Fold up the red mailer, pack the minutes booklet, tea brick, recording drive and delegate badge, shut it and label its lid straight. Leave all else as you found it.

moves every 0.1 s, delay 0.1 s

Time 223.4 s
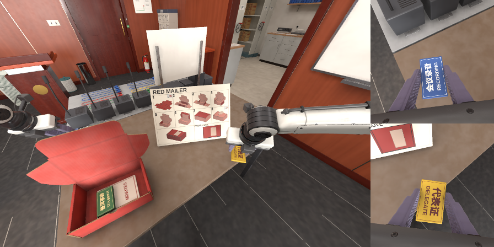C541 R555610325517592536597492475054e608527274 L358610351498586551598492518049e360540245 E503542

R501494494499496499500 L503494492500505498500
hold
hold
L500500499
hold
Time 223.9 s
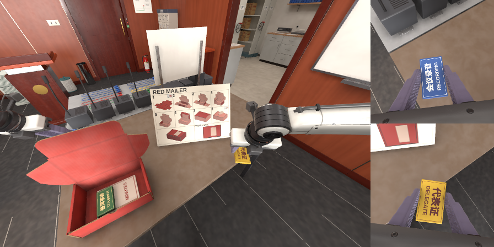C541 R555608323516592536598490481054e611525270 L359608348503586551599489511049e359540239 E503542

B499500499
B490500499
B475500500
B461500501
B455500500
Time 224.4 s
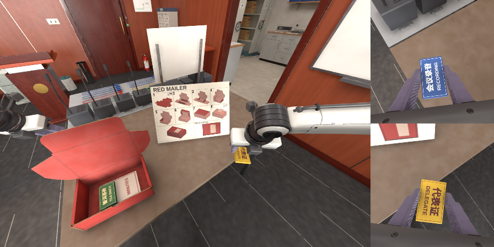C542 R555608322516592536598490481054e611525272 L359608348503586551599489512049e359540241 E503542

B458500500
B469500500
B486500501
B499500506
B503500517
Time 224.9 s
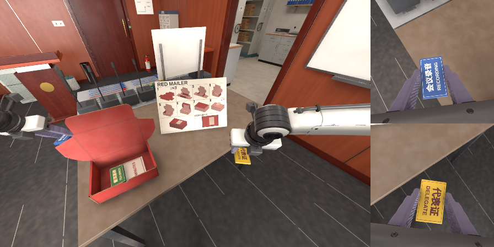C541 R555608323516592537598491481054e611525271 L359608348503586552599489511049e359540240 E503542

B502500530
R499498499 L498499498 B500500542
B499500552
R499500500500499500500 L499500499 B499500560
R499500500 B500500567
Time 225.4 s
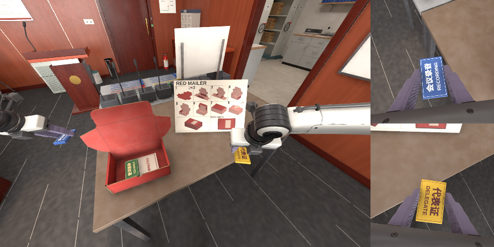C541 R555608323516592536598490481054e612525268 L358608348503586551599489512049e360540242 E503542

R499500500 B500500572
L500500500 B500500573
B500500572
B500500569
B500500565
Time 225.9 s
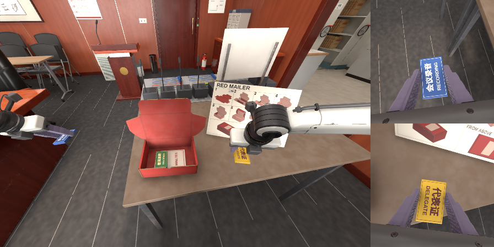C541 R555608323516592536598490482054e612525267 L358608347503586551599489511049e360540242 E503542

B500500557
B500500547
R501500500 B500500536
L501500501 B500500525
R501500499 B500500512
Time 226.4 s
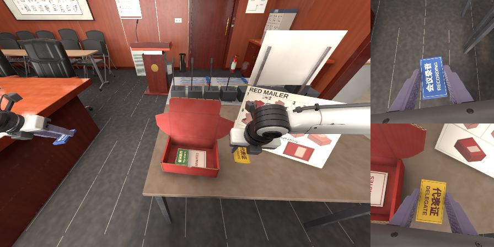C541 R555608323516592536598490482054e611525269 L358608347504586551599489511049e359540240 E503542

R501500499 L502500501
hold
hold
hold
L508500499
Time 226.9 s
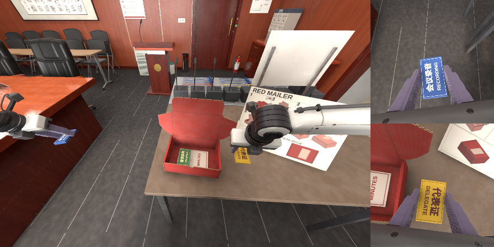C541 R555608322516592536598491482054e611525270 L359608348503586551599489512049e359540239 E503542

L519500499500501500500
L533500498500502501500
L544501497500502501500
L550501496500502501500
L553501496500503501500
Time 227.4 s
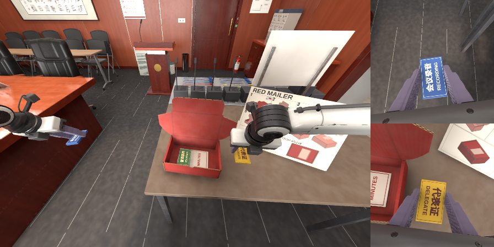C541 R555608322516592536598491482054e611525270 L375608347503586551599491509049e359540239 E503542

L554501497501503500500
L554502497501503500500
L553502496500503501500
L553501496500503501500e506498524
L553501496500503500500e508498527
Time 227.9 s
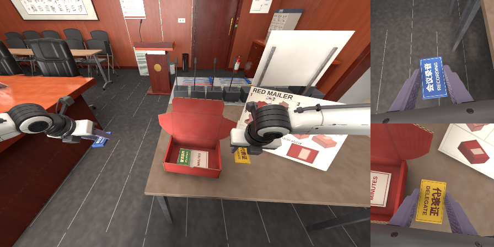C541 R555608322516592536598490482054e611525270 L405609344504585552600493504049e361540246 E503542

L553501496500503500500e510499530
L553501496501504501500e514499533
L553500495501504501500
L553499495501503501500
L553500495501503501500
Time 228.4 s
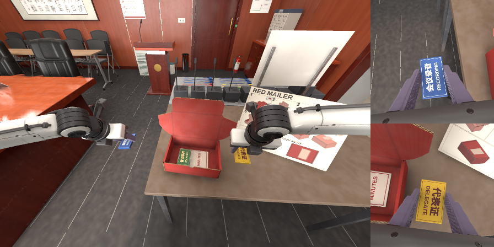C541 R555608323516592536598490482054e611525270 L435610341506585553600495498049e368540263 E503542

L553500496501504501500e529500539
L553500496502504501500e533499539
L553500495502503501500
L553500495501503501500
L553500495501503501500
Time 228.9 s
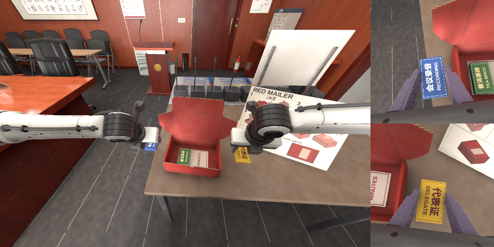C541 R555607322516592536598490482054e611525270 L465609338507583555600497492049e385540284 E503542

L553500495501503501500e545503528
L552499496502504500500e546500523
L548500496502504500500e543501518
L536501496
L523499498500501500500
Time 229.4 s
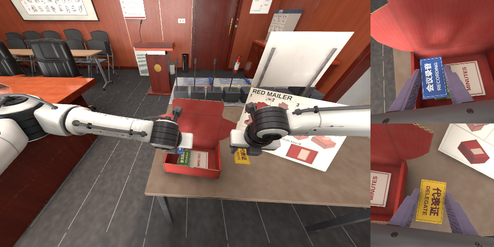C541 R555609322516592536598490482054e611525271 L492611336508582556599500486049e411543299 E503542

L511499499500501500500
hold
L500500500
hold
L500502500
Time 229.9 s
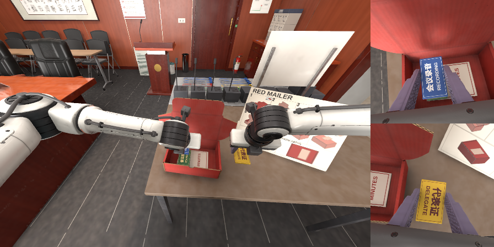C541 R555609322516592536598491482054e611525270 L497610335509582556599500485049e417543300 E503542

L500512500
L500524501
L500536501e503519499
L500542500e505520499
L500531500
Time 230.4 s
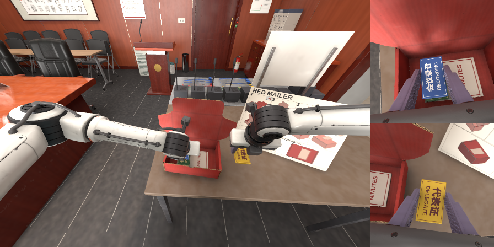C541 R555608322516592536598491482054e611525270 L497623335509582556599500485049e418548300 E503542

L500517499500501500500
L500507499
L500502500
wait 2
L500500500500500500515
hold
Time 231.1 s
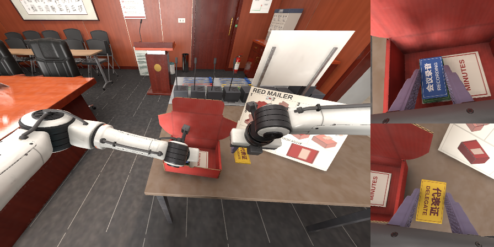C541 R555608323516592536598491482054e611525270 L497630335509582556599500484049e419553300 E503542

hold
hold
hold
hold
L500491500
R499500500 L500481500
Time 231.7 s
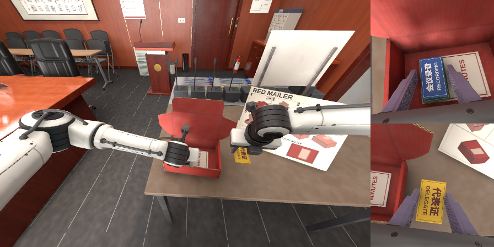C541 R555608322516592536598491482054e611525270 L497630335509582556599500484064e419553300 E503542

R493500502 L498468501500501500500
R484501504500500501500 L493460502499504501500e486474499
R471501507501499502500 L482461505497512503500e470470493
R460502510502499503500 L471468508495520504500
R455503511502499503500 L462475511494526503500
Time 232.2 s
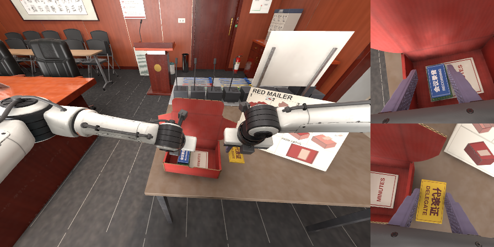C541 R547609325514592537598492482054e605525275 L493613337512583554597502475064e411543299 E503542

R454502511502499503500e467502522 L457478512495530503500e445477467
R457502510501499504500e469501518 L458480512497530502500e454482467
R461502509501499504500 L462482513499529501500e464491470
R468501508501499503500 L467484515500529501500e477499479
R477501506501499502500 L472486516500530501500
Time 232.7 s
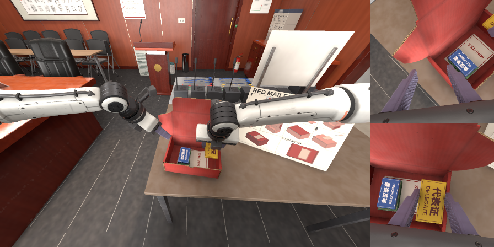C541 R524610331508592539599498483054e588527287 L471600343533587536570503429064e384532283 E503542

R486501504 L480486517500531500500
L489486518499533498500
L496487517499533497500
R500500500 L499487516499532495500
L499488515500528494500
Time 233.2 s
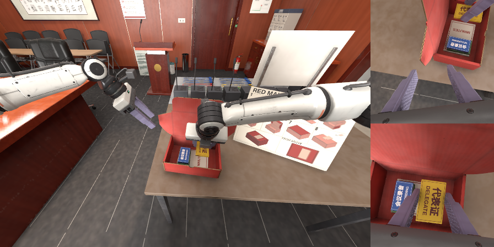C541 R517610332507591540599500484054e583528289 L462592353550586509518500402064e386536285 E503542

L499492511501520495500
L498496507501511497500
L499498503501505499500
hold
L500500501
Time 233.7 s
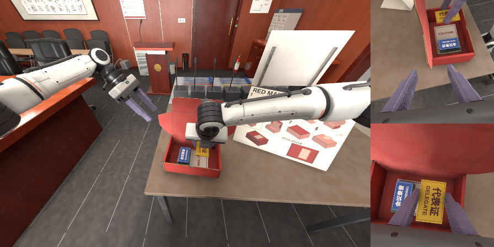C541 R517610332506591540599500484054e583528289 L461587358557582491484500401064e398538293 E503542

L499500501500499500500
hold
hold
hold
R501499500
hold
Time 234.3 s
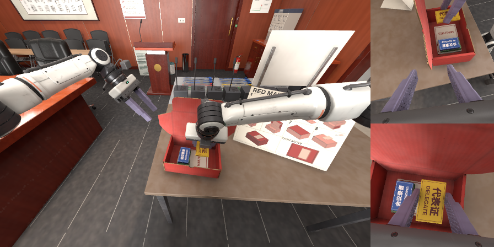C541 R517610332506591540599500484054e583528289 L461588358557582491485500401064e398538293 E503542

hold
hold
R500509499
R501519499
R501531500
R500539500e494519504
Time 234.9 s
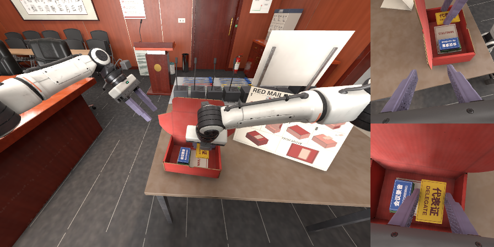C541 R517614332507591540599500484054e583530290 L461588358557582491485500401064e398538293 E503542

R499539499
R500532499
R500521499
R500511500
R500504500500499500500
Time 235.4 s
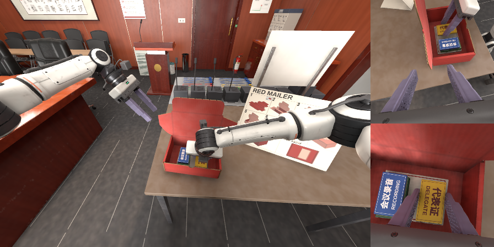C541 R517632332507591540599500484054e580541291 L461588358557582491485500401064e398538293 E503542

hold
R500500500
hold
R500500500500500500515
hold
hold
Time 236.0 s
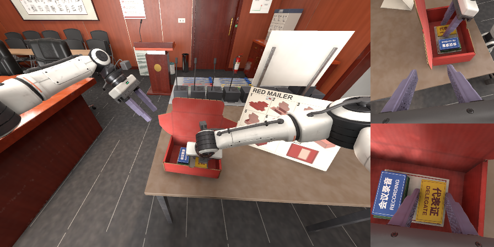C541 R517634332506591540599500485054e580541291 L461588358557582491485500401064e398538293 E503542

hold
hold
hold
R500491500 L500500500500500500486
R500481500 L500500499
R500467500e505479498
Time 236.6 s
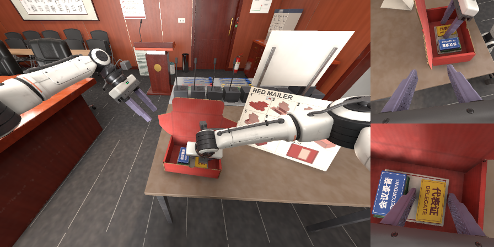C541 R517632332506591540599500485069e581540291 L461588358557582491485500401064e398538293 E503542

R503456500500499500500e510471495 L501500499
R513457500498492500500
R524464499495484499500
R537473499494476499500
R546481499494469500500
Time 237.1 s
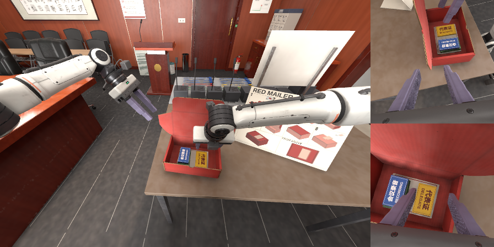C541 R523611332502593538600499498069e591528285 L461588358557582491485500401050e398538293 E503542

R549484499495467501500
R547485499496468502500
R543484503497468503500
R538482509498467503500
R525479514500466502500e504500495
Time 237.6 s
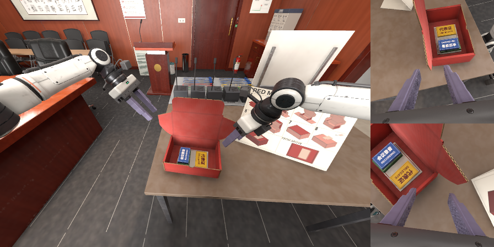C541 R548601331479595524584505555069e617529264 L461588358557582491485500401050e398538293 E503542

R511476518502466501500e493495508
R500474520504465500500
R496475519505466500500
R496480514505473501500
R497486509504482501500
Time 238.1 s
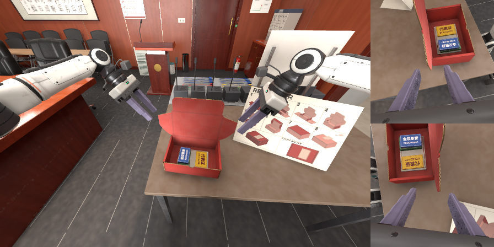C541 R555588341465593509533504594069e613528268 L461588358557582491485500401050e398538293 E503542

R498493505503490500500 L500499500
hold
R500500501
hold
R500500500500500500481
R499504500 L502504500
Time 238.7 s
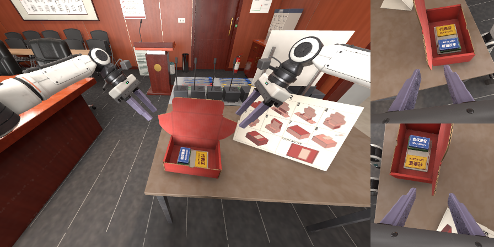C541 R554584343463593506515500599069e610528272 L461587358557582491485500401050e398538293 E503542

R497510501 L506509499e500501499
R494517501 L510515498e501503501
R491522501 L513519498
R490524502 L515521498
R490524502e496505504 L515521498
